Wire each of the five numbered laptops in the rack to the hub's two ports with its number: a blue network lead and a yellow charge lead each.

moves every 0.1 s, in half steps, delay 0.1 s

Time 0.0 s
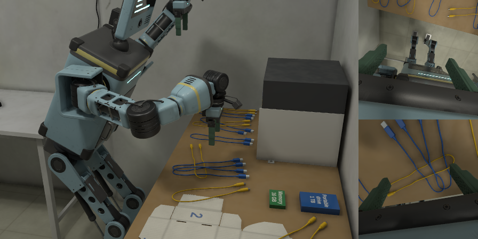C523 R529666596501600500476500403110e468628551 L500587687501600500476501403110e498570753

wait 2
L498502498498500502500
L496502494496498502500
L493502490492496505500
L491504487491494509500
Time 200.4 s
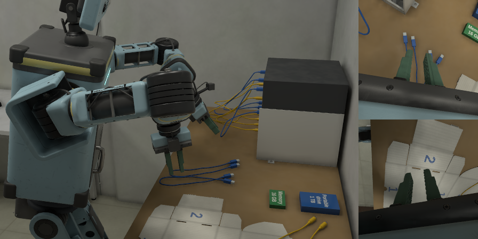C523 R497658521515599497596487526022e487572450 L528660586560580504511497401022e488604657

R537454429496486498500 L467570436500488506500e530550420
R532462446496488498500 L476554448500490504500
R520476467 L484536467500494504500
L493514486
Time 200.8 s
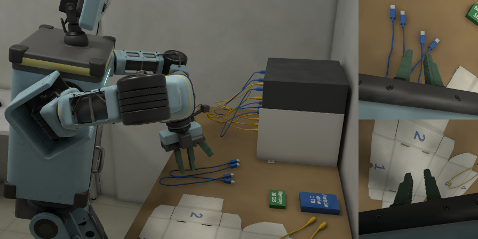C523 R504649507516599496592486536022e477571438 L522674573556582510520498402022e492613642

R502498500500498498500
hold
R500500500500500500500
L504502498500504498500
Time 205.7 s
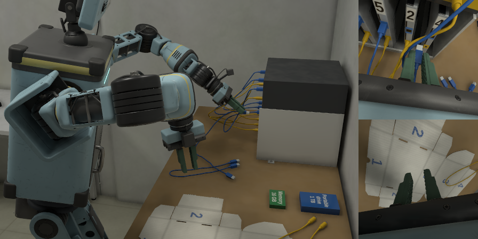C523 R504648506517598496592486537022e477571437 L563657633576562479475498403013e463593685

L555536516498498496500
L539524509498500494500
L518512505
hold
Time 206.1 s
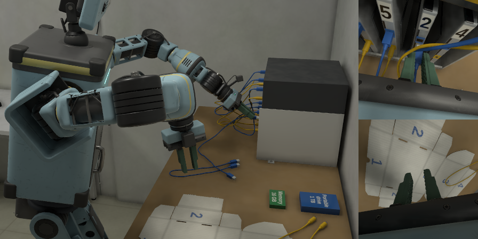C523 R504648506517598496592486537022e477571437 L571662636577559479475497403013e468598681

hold
hold
hold
L502498500500500498500
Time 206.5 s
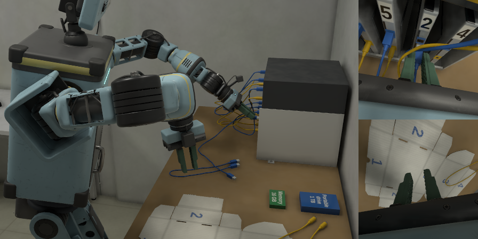C523 R504648506517598496592486537022e477571437 L571662636577560479475497403013e468598681

L506498500
L510500497500500498500
L514500495
L516500497
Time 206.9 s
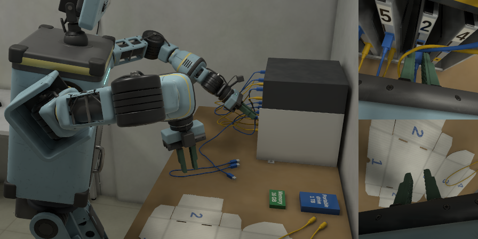C523 R504648506517598496592486537022e477571437 L574662635578558479475498403013e469598680

L518498497
L520500495
L524502494
L526502492
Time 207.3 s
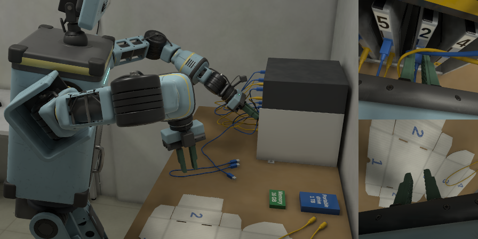C523 R504648507517598496592486537022e477571437 L576662635578559479475498403013e471598678

L526502494
L522502494
hold
L510500497
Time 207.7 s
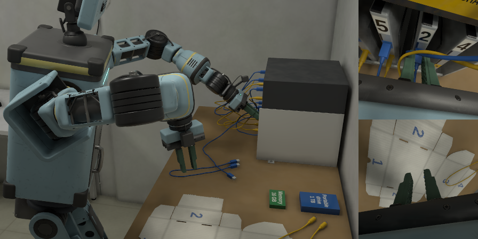C523 R504648507517598496592486537022e477571437 L577662634578559479475498403013e473597677

L502500500
L500498498
hold
hold
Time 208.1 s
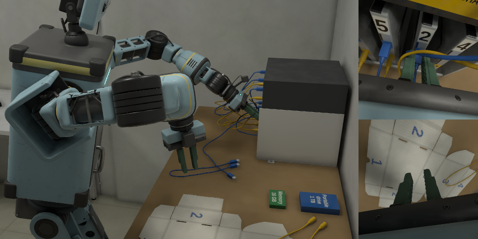C523 R504648506517598496592486537022e477571437 L577662634578559479475498403013e472598678

L502498498500502498510
L502498498500502498509
hold
hold
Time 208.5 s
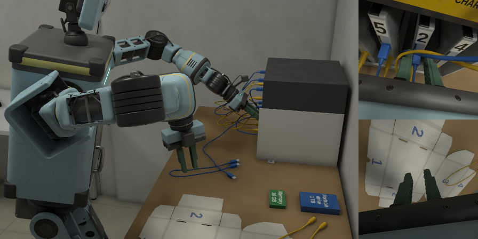C523 R504648506517598496592486537022e477571437 L577662634578558478474498403022e472598678

R502498498 L496500504
R511488485498496500500 L480488507e485486515
R522476468498494498500 L463476511
R535458449498490498500 L454472501500500504500
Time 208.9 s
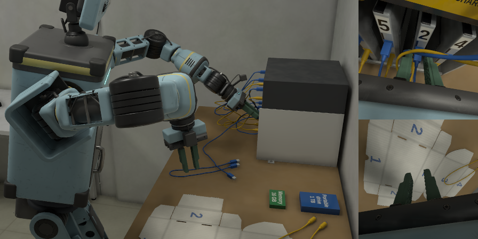C523 R507646503517598495591486539022e475571435 L573659635578558478475498403022e468596681

R546446437498486498500 L457476487501500508500
R551442430498484496500e453500465 L463488462503500512500
R553442430498484496500e458498471 L468502444505502516500
R553440430496484498500 L467516424505512516500
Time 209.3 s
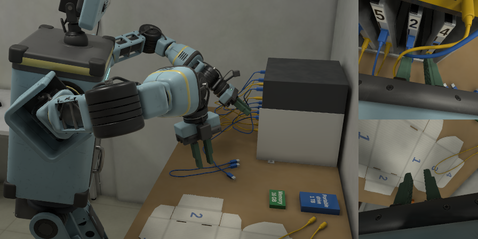C523 R518632487520598496585484550022e465571427 L564657627572566479473498404022e467591681

R553442430496484498500 L460534413503520514500
R551440432496484496500 L457544409503528508500e526504476
R551440432496484496500 L458548413502536502500
R553440432496484496500 L458552417500538500500
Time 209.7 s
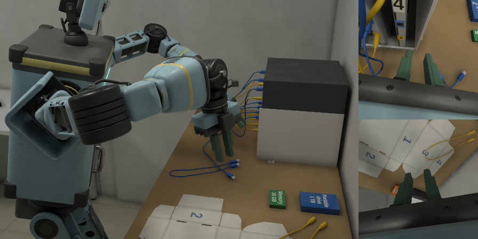C523 R529619472523597496578484560022e460572423 L555666608563569465453499412022e472592676

R551444434498484496500 L458554417498538502500
R542452445498488498500 L458552417500538502500
R531464458498490498500e500488504 L458550419500538500500
R516482477 L458550419500536500500
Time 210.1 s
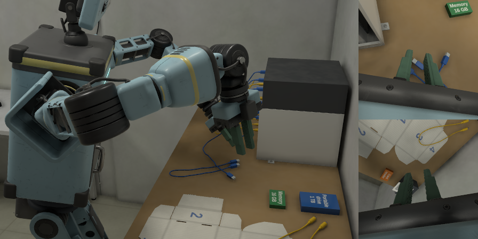C523 R537610462524597496573484566022e460571424 L547676592552570451433498426022e478597671

R506494494 L458550423500536500500
L463542434500530500500
L473530452500522500500
R500500500 L486516475500512500500
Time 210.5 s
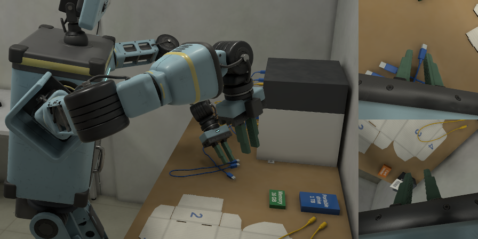C523 R538609461525597496572484567022e459570424 L539685578541570441418499442022e484600663

hold
L500500500
hold
L502502498
L509516491500502500500
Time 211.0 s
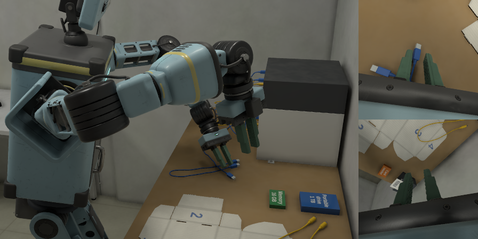C523 R538609461525597496572484567022e459570424 L539685577540569440417499444022e485601661

L515530483500506500500
L515538483
L511536489500502500500
L504524496
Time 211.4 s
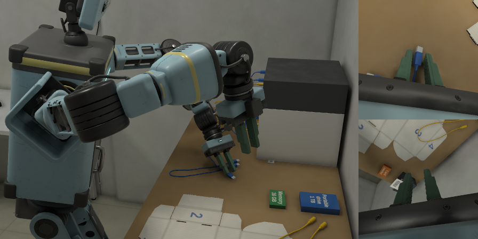C523 R538609461525597496573484567022e459571424 L542693574538570439416498446022e488605656

hold
hold
hold
L500500500500500500478
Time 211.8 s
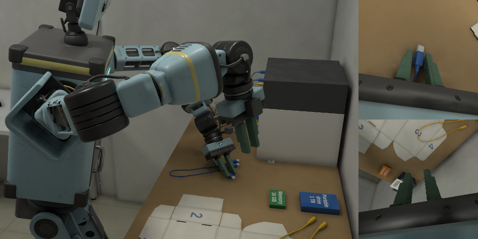C523 R538609461525597496572484567022e459570424 L542694574538569439416498446022e488606655

hold
hold
hold
L500496500
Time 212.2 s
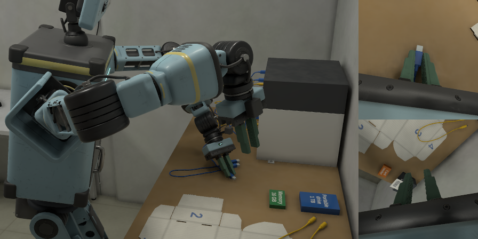C523 R538609461525597496572484567022e459570424 L542694574538569439416498446013e488606655

L498478502500490500500
L498456504500480502500
L501430516500472502500e477486542
L508412528500470500500e477468542
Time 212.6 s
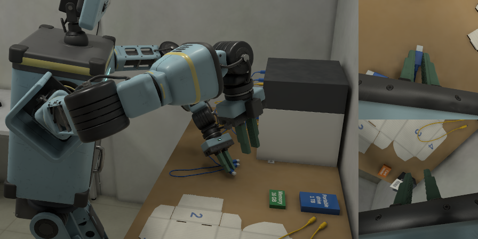C523 R538609461525597496572484567022e459571424 L542682576546570445425498434013e485605661

L515404537500470500500e477454540
L517406545500472500500e476446534
L519404549500474500500
L519406547500474502500
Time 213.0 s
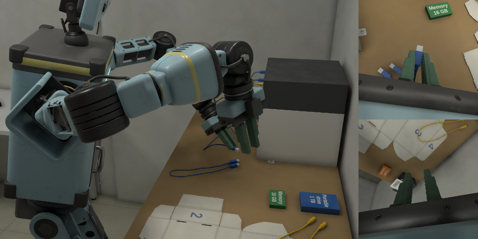C523 R538609461525597496572484567022e459571424 L545664585555570455438498421013e479594669

L519408547500474502500
L521406549500474500500
L519406549500474500500e473444516
L519406549500474500500
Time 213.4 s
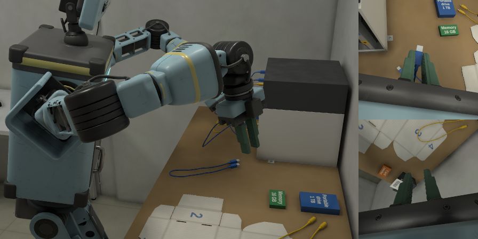C523 R538609461525597496572484567022e460571424 L549644595562570466454497411013e473583674

L520410553502476502500
L522414561502476502500
L525426572500480500500e469470516
L528442584500484500500e466480522
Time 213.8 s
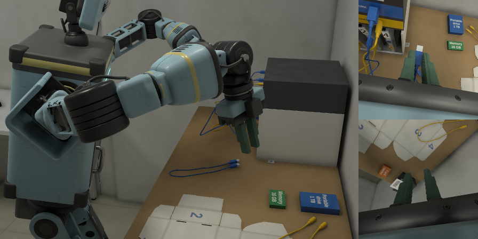C523 R538609461525597496572484567022e459571424 L554626608567571477470498405013e467574677

L531464592500490500500e470498524
L531484598500494502500e472508526
L533494600
L533500598
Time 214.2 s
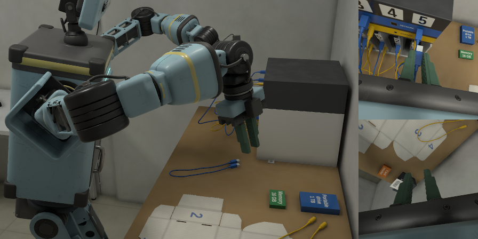C523 R538609461525597496573484567022e460571424 L560621628567572481475497403013e461575682

L533498600
L531500600
L531504600e491518511
L533504594e500514504
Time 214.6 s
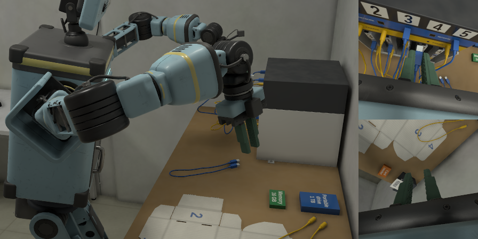C523 R538609461525597496572484567022e459571424 L568621652568571481475498403013e458580686

L532510580e506516500
L530522562e516520495
L529532536e519518491
L525542514
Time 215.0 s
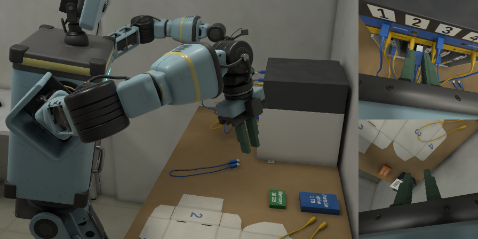C523 R538609461525597496572484567022e460571424 L574626663568571481475498403013e461584685

L516526503
L504510500
hold
hold
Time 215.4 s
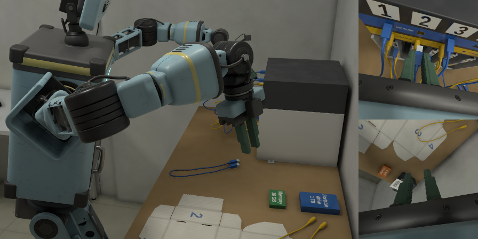C523 R538609461525597496572484567022e459571424 L576629664568571481475498403013e463586684

hold
hold
L514494501502500494500
L526486502501500490500
L526490498
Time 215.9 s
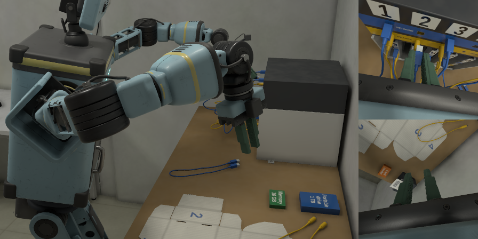C523 R538609461525597496572484567022e460571424 L578628664570569482475499403013e464586683

L522496494
L518500495
L518500495
L520500495
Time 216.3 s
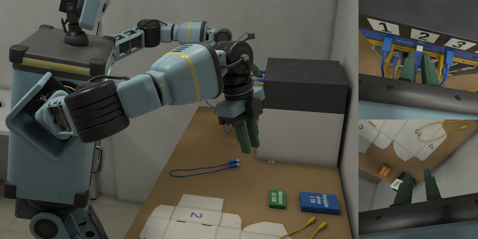C523 R538609461525597496572484567022e460571424 L582627663571568482475500403013e467586681

L524502494
L526502494
L526502494
L524504494500498496500
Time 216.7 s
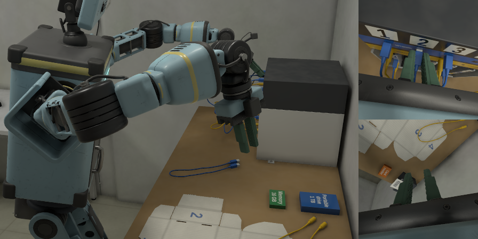C523 R537609461525597496572484567022e460571424 L584627663570569482475499403013e470587678

hold
L508502497
L500500500
L500500500
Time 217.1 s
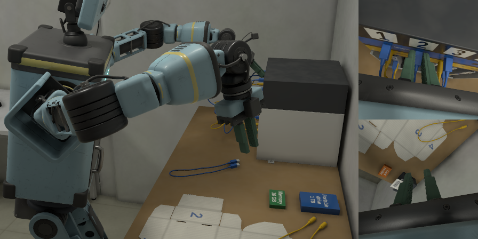C523 R538609461525597496573484567022e460571424 L585627663571568482476500403013e469587679

hold
hold
L500500498500500500510
L500500498500500500509
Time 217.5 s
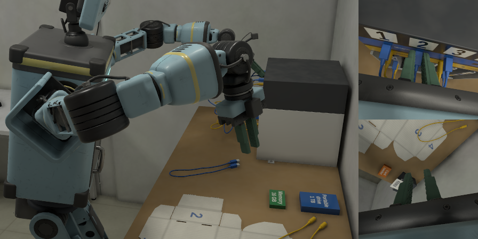C523 R538609461525597496573484567022e459571424 L585627662571568482476500403020e469587679

hold
hold
R504514502498496500500 L488492505
R510538501498490500500 L471480510e473482520
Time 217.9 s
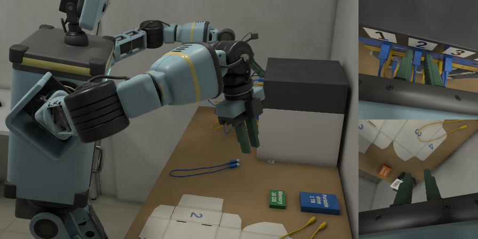C523 R538609461525597496572484567022e460571424 L584627662571568482476500403022e468587680

R516566501496482500500 L448464508500500502500
R520584501494476500500 L432454497498500504500
R524596500494472502500e518524503 L428454475
R526598500494472500500e520524505 L434464449
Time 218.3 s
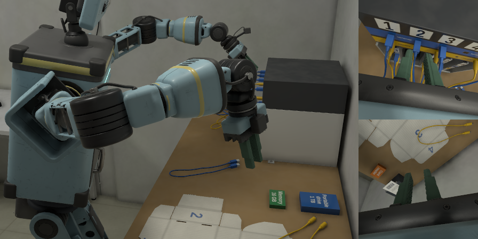C523 R542627461525597496560488579022e463576424 L571618662570569482476499403022e457581687

R528598500494472500500e523526506 L441470430500502502500
R526600500494474500500e529530510 L444478424
R526594500494474500500e527526512 L446472422
R524596502494472500500 L446478422
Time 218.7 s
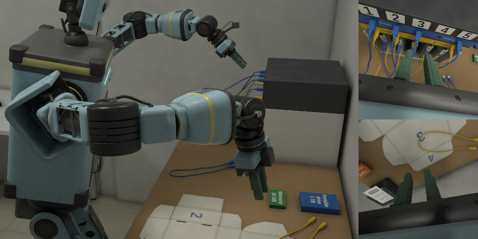C523 R548648462525597496543492590022e469582426 L558612646570569481475499403022e451578689

R526596502494472500500 L453478429
R526598500494474500500 L462484447
R526598500494476500500 L478490466
R526596500496476500500 L491496485
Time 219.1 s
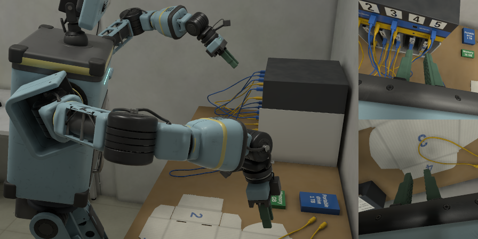C523 R553666462524597497527497596022e476590430 L550608634569569481475499403022e450575689

R524588500496482500500 L498500496
R520576499498490500500
R514552499
R506524500
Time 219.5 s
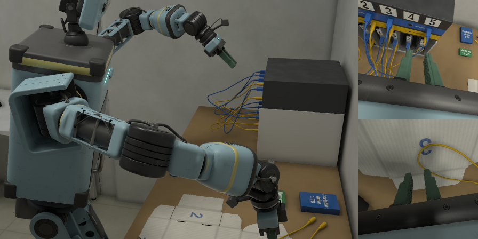C523 R559685462524597497516499599022e482599435 L550608633569570481475499403022e450575689

hold
hold
hold
hold
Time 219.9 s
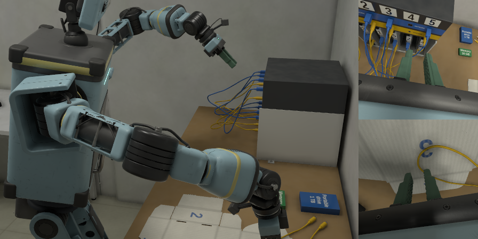C523 R559686462525597497516499599022e482599435 L549608633569570481475499403022e450575689

R506522502
R512544503
R510550501
R506538502500500498500
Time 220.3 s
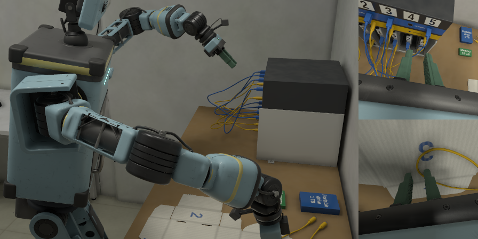C523 R561693462524597497516499599022e484603438 L550608633569570481475499403022e450575689

R500522500
hold
R498508500
hold
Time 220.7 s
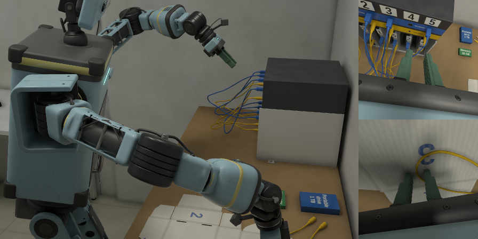C523 R561694462526597497516499599022e484604439 L549608633569570481475499403022e450575689

R498508500500500502478
hold
hold
hold
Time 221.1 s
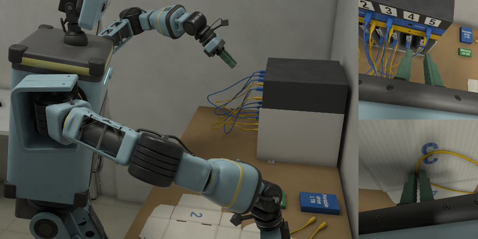C523 R561694462525597497516499599003e484604439 L549608633569570481475499403022e450575689

hold
R502500500
R504486498500500498500
R504452498500500496500
R502420498500500494500
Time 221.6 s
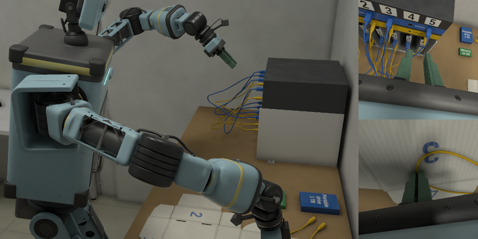C523 R561690462526596497516499599003e483602437 L550608633569570481475499403022e450575689

R500404498499500492500e476450474
R498402500497500492500e474450476 Le500492498
R500400500497500492500e474454478
R500398498499500492500e475458480
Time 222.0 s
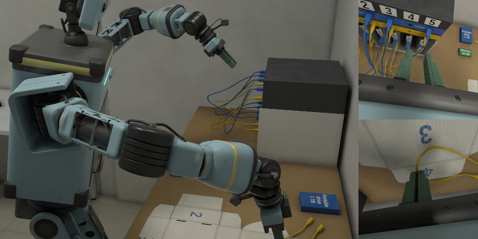C523 R561672461532595496516499599003e478592432 L549608633569570481475499403022e449574689

R500400498499502492500
R500400500499504492500
R500400500501508492500
R500402504503514492500
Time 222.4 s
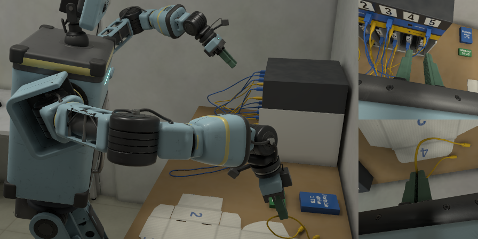C523 R561650461538593495518498598003e473585428 L549608633569570481475499403022e449574689

R501400510507522491500e486462499
R499400518509526491500e490460505
R496400528509526489500e495460508
R495404536509526491500
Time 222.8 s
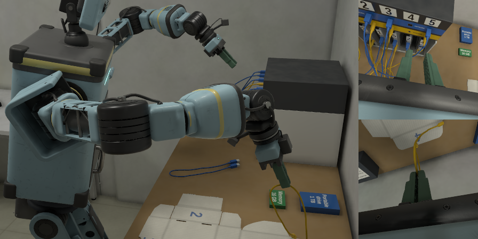C523 R560625465544590494535490593003e470577429 L549608633569569481475499403022e449574689

R493420547510526493500
R494432557510526493500
R491462567510526497500
R489482577512526499500e525472536
